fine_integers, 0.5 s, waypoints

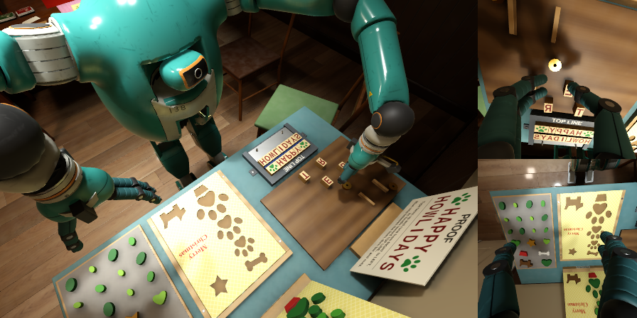R 372 -289 265, 0 0 -100, 0 100 0, 126, tips 0 -75 146, 12 74 147, -12 74 147. L 561 238 74, -2 -2 -100, 13 -99 2, 31, tips 0 25 146, 12 -23 146, -12 -24 147. Base. Camera 617 -188 664, -43 32 -85, 63 78 -3
37176,-28923,26491,31,31413,5,12610,0,-7490,14558,1152,7365,14673,-1151,7365,14673,56096,23809,7402,31181,2073,-253,3102,0,2457,14568,1151,-2342,14622,-1152,-2367,14655,0,0,0

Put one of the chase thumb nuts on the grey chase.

37147,-28923,26512,37,31414,18,12610,0,-7487,14560,1151,7360,14675,-1152,7360,14675,58198,24357,6260,31437,71,-62,3090,0,2429,14525,1151,-2403,14630,-1151,-2337,14669,1,0,1
